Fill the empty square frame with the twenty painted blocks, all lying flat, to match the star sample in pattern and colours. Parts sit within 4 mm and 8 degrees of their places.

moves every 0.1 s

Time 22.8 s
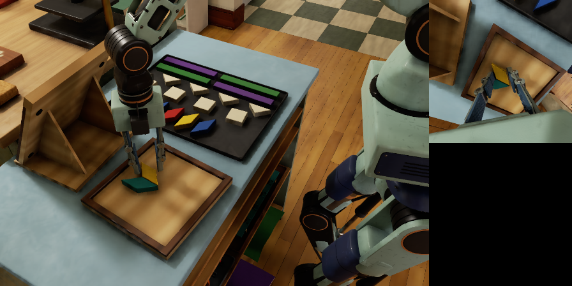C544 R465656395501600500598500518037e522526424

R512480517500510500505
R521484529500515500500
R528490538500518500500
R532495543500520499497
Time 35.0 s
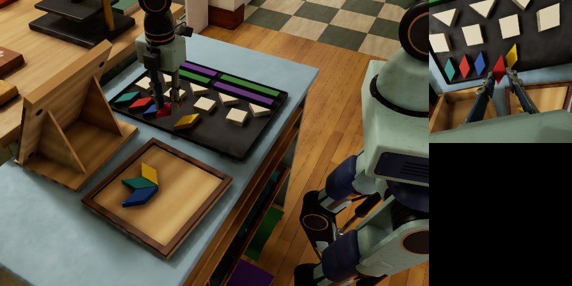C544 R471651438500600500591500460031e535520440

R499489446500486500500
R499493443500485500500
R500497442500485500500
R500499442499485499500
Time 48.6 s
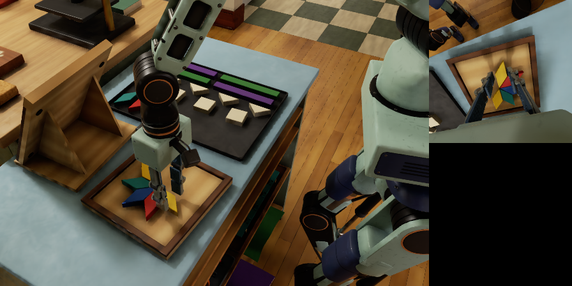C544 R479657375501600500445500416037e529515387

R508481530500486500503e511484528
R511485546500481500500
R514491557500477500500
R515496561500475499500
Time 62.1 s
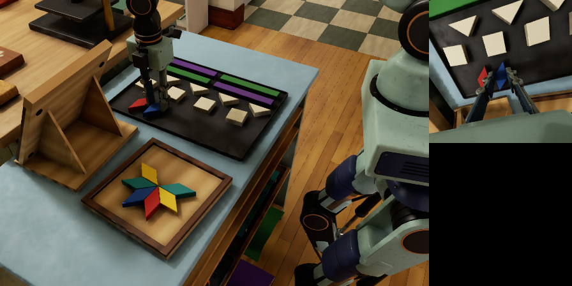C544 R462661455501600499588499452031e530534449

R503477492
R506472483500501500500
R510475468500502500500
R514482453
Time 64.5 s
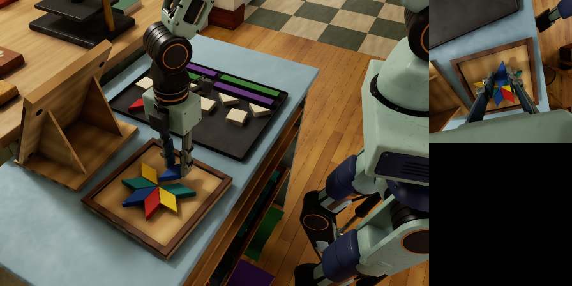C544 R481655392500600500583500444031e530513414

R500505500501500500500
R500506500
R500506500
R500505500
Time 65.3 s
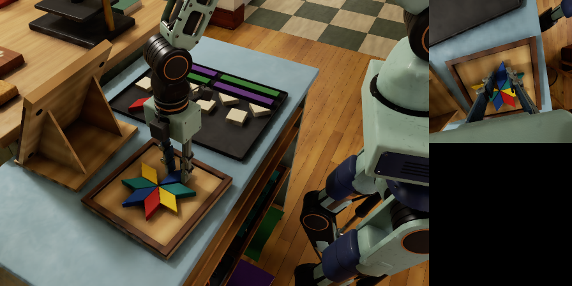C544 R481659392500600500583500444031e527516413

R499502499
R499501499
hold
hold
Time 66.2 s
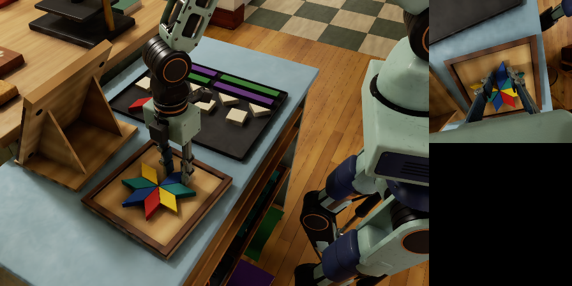C544 R481660392500600500583500444037e526517412

hold
hold
R500493500
R501486502
R503481514
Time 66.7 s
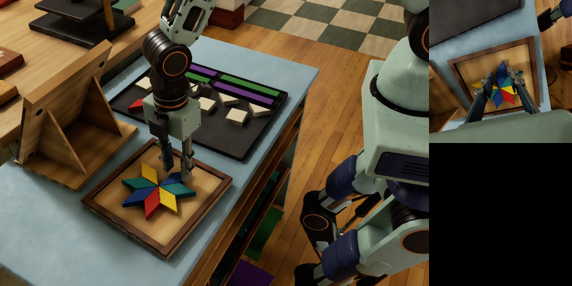C544 R481656392500600500583500444037e528515413

R505480528500499500507
R508485543e520490531
R510491555500498499500e519494536
R508496561
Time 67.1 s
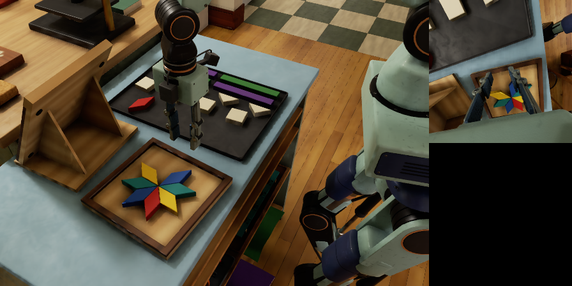C544 R484650410500600500584500446044e536510424

R503499562500498500500
R493501560500498500500
R482501559500498500500
R469500552
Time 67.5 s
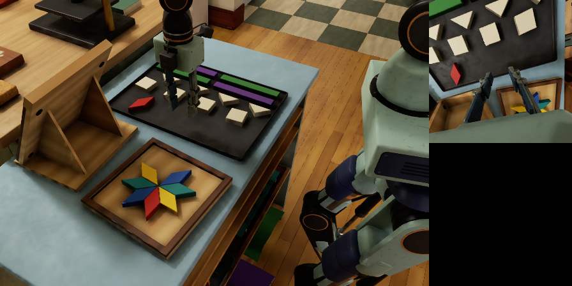C544 R480650439500600499586500449044e540514439

R459500545501498500500
R451501539501498500500
R451503533
R457507527501499501500
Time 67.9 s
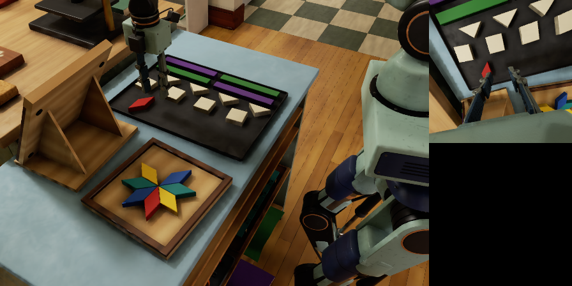C544 R459651456501600499587499450044e533529448

R465511520501498501500
R479512511
R490511504
R496507501
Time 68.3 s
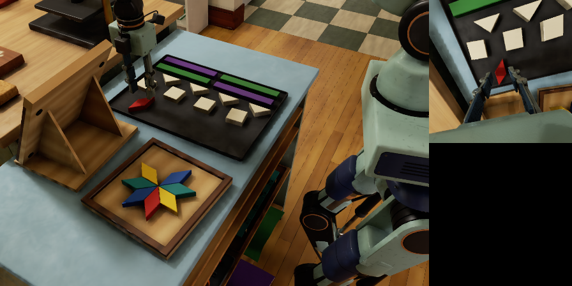C544 R452655461501600499588499452044e527540449

R498504500
hold
hold
hold
hold
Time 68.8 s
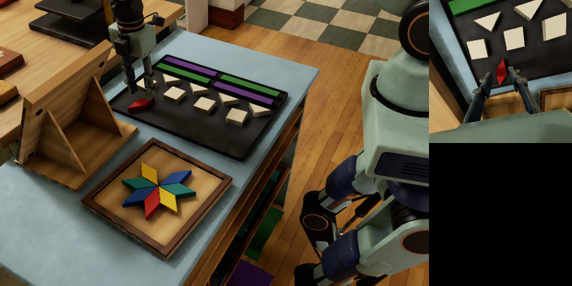C544 R451656461500600500588500452044e526540449

hold
R500503500
R500506500
R500510500
R500512500
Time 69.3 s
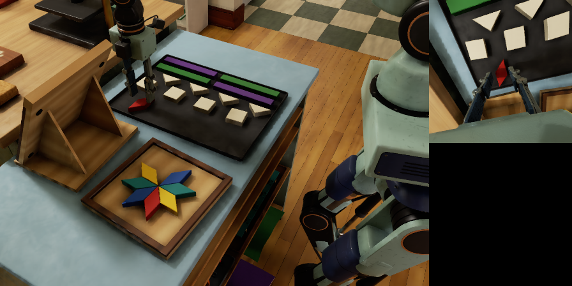C544 R451659461500600500588500452044e526542449

R500510500
R500507500
hold
R500501500
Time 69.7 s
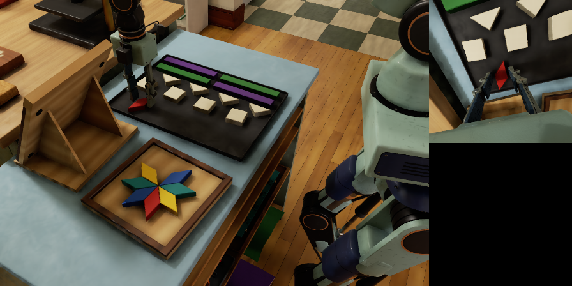C544 R452662461500600500588500452044e525544449

R500501500500500500483
hold
hold
R500499499
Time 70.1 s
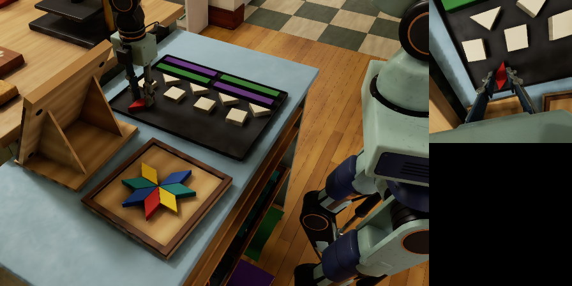C544 R452663461500600500588500452032e525544449

hold
hold
hold
R500494500
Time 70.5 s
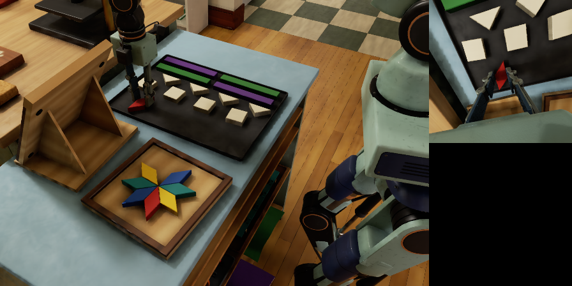C544 R452662461500600500588500452031e525544449

R501486500
R506476497500497500500
R513471492500493499500
R527474482500489499500
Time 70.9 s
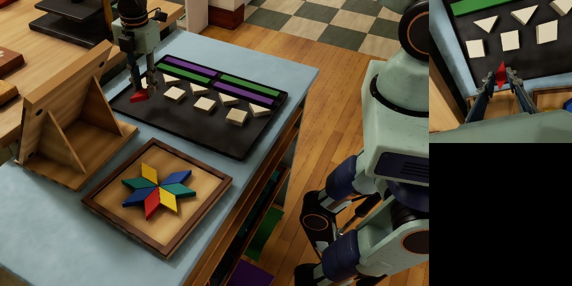C544 R454653459500600500590500456031e529536448

R539481473500487499500
R547489467500486500500
R548496463499486499500e524469494
R539500457499486498500e516478491
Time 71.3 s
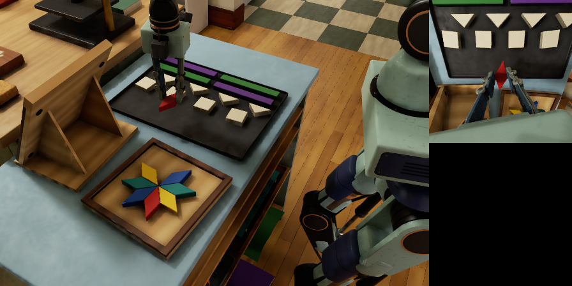C544 R473647445499600501597501476031e540518445

R528501449499486499500
R513501443499485499500
R499501441500485499500
R489502442500486499500
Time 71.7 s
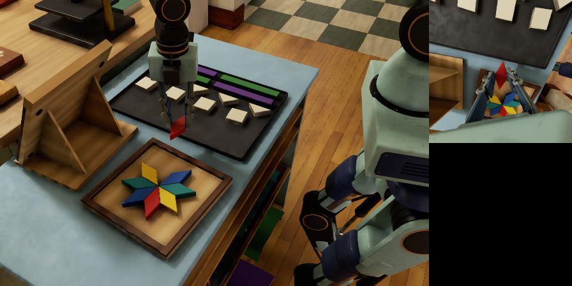C544 R480647421500600500600500498031e539513436

R485503444499487500500
R485507454499489500500
R488510464499490500500
R492512478499493501500
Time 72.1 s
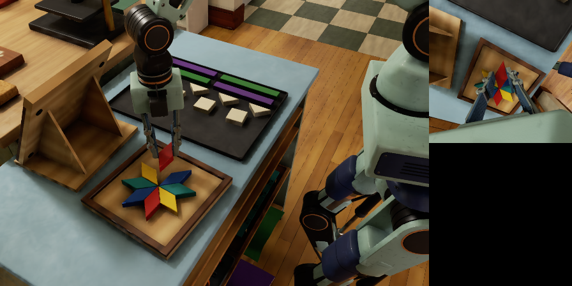C544 R473651399501600500598499518031e530518428

R496510491500497501500
R499507497
hold
hold
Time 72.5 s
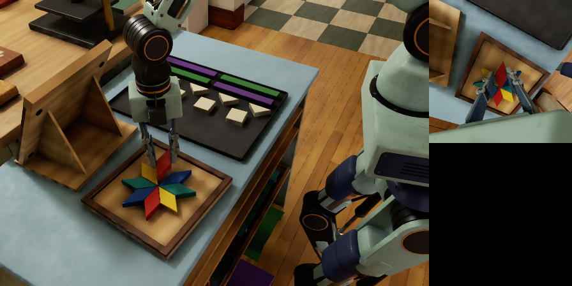C544 R473654398500600500598500519031e528520426

R500500501500499500500
hold
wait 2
R500501500
R500504500
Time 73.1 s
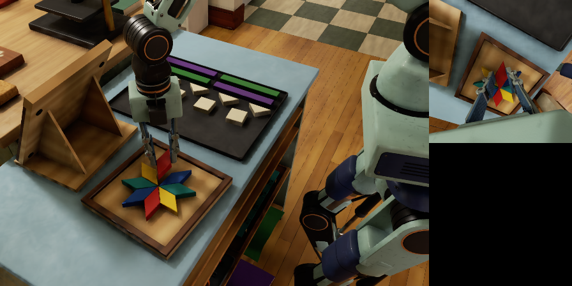C544 R473654398500600500598500520031e527520426

R500505501
R500505501500499500500
R500505500
R500505499
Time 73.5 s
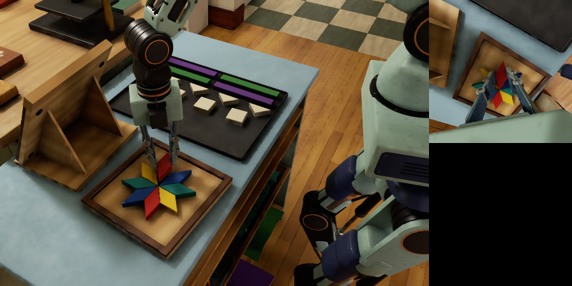C544 R473656398500600500598500521031e526522427

R500504498
R499503496
R499503496
R500502497
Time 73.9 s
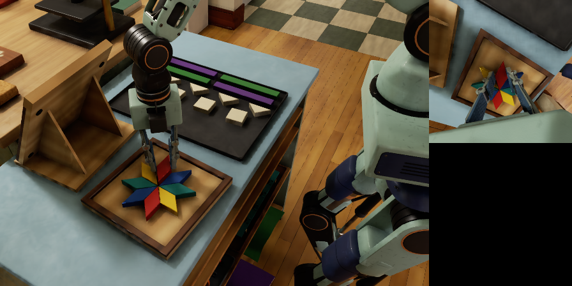C544 R472657397500600500598500521031e525523426

R500501498
hold
hold
hold
R500500500500500500515
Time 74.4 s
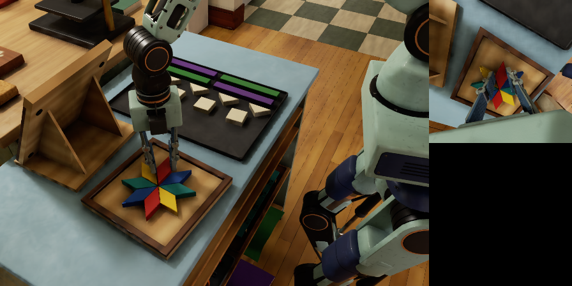C544 R472658396500600500598500521031e525523425

R500500500500500500506
hold
hold
hold
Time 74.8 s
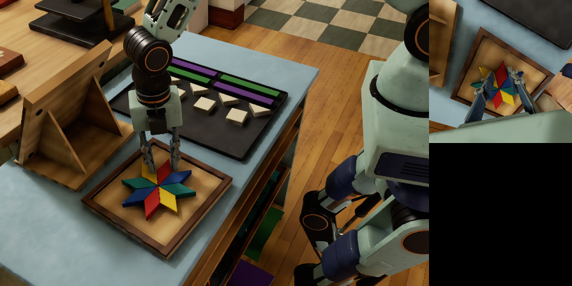C544 R472658396500600500598500521037e525523425

hold
R500494500
R501487502500501500500
R504482512500504500500
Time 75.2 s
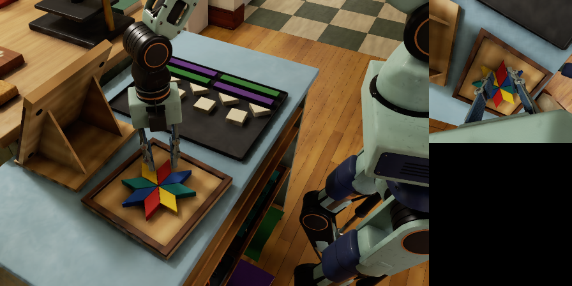C544 R472655397500600500598500520037e526521426

R508481524500508500520
R513485538500512500500
R517490549500515500500
R519495555500517500500
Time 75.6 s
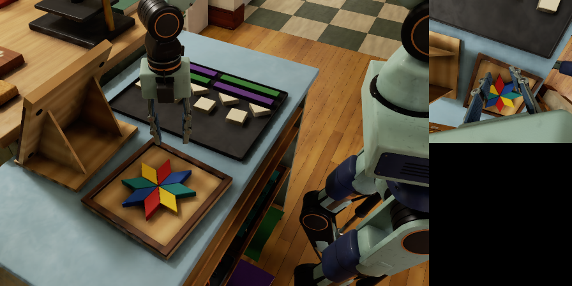C544 R478649412500600500600500503055e536514432

R519498555500516500500
R519500555500516499500
R519501557500516499500
R519504556500516500500e518501524
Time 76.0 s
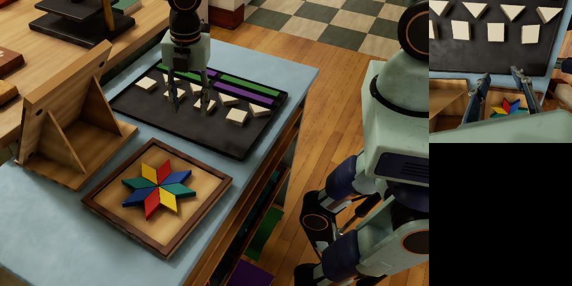C544 R486648437500600500598500478057e545512441

R518507553500516500500
R515511543500514500500
R511514533501511500500
R506514518501507500500
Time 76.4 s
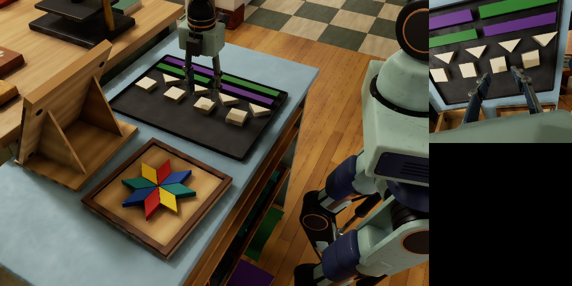C544 R493652455500600499591500459057e549514450

R502512507501504500500
R500507502
R500503500
hold
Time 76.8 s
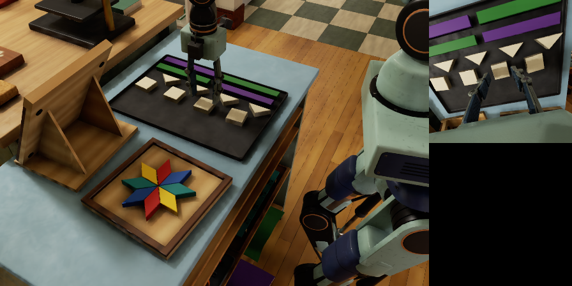C544 R494656458500600500589500455057e548516451

hold
hold
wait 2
R500503500
R499506500
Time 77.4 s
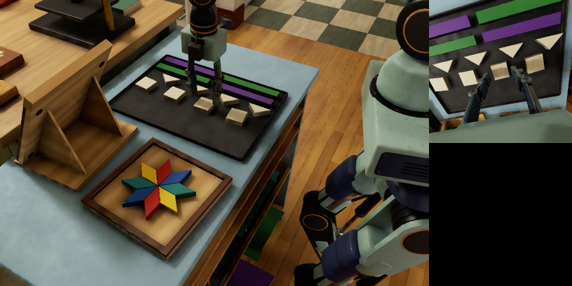C544 R494657458500600500589500455057e547516451

R499509499
R499510499
R500509500
R500506500
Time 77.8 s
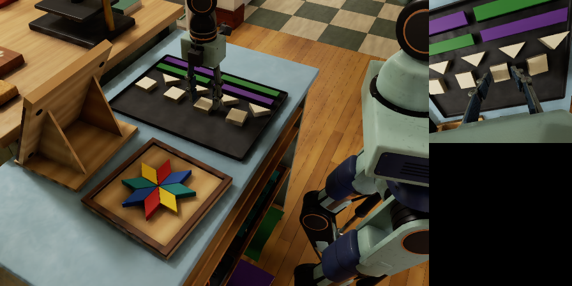C544 R494661458500600500589500455057e545519451

R500504500
hold
hold
R500500500500500500483
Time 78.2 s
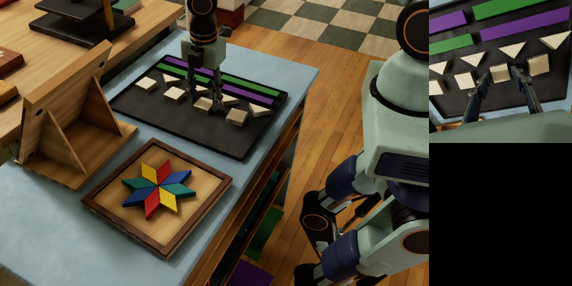C544 R494662458500600500589500455057e545520451

hold
hold
hold
hold
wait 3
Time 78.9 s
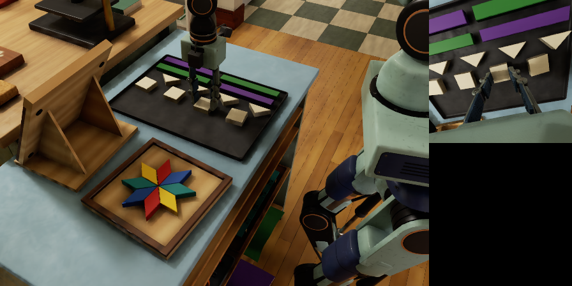C544 R494662458500600500589500455045e545520451

R500494500
R500487500
R498478495499501499500
R494473487498501498500
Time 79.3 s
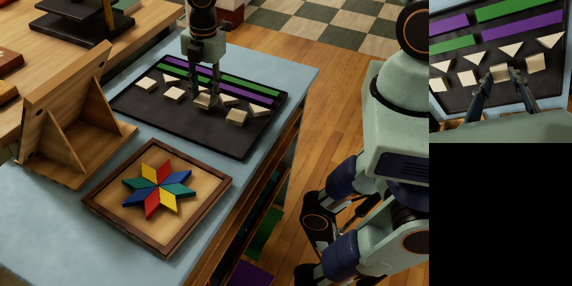C544 R493657457500600500589500454045e547516450

R486474474498502497500
R479479461498503497500
R475487452498503496500
R473493449498502496500
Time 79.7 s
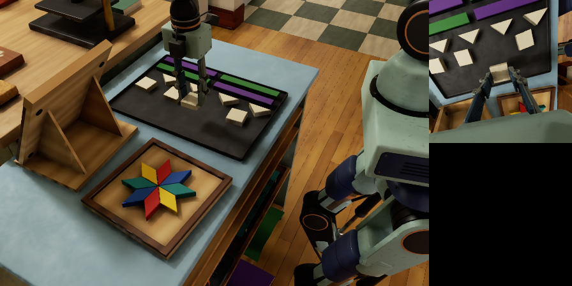C544 R485647442505600497587494451045e543514443

R473498449498503497500
R473500448498503497500
R474502449498503497500
R475505452497503497500
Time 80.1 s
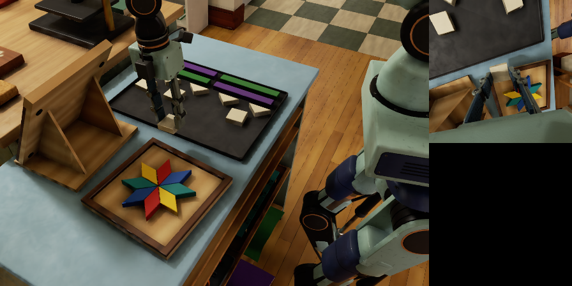C544 R475647422510599495585489448045e532519433

R479508461498502498500
R484510469498502499500
R491510482
R495509493499501500500
